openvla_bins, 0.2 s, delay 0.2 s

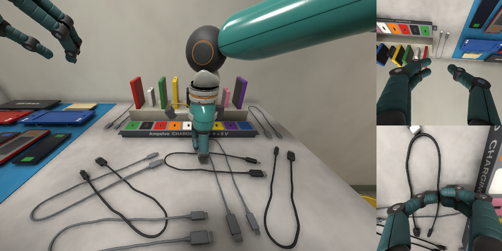R 32 69 349, 0 84 55, -4 -54 84, 5, tips 0 -12 129, 12 11 131, -12 11 131. L -251 -143 244, 0 36 93, -100 1 0, 32, tips 0 25 145, 12 -24 147, -12 -24 147. Base. Head 0 33. Camera 259, 0 -84 -54

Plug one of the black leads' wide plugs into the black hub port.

128 131 130 128 128 128 10 128 128 128 128 128 128 128 128 128 128 128 128 128 128 128 65 128 128 128 128 128 128 128 128 128 128 128 128 128 128
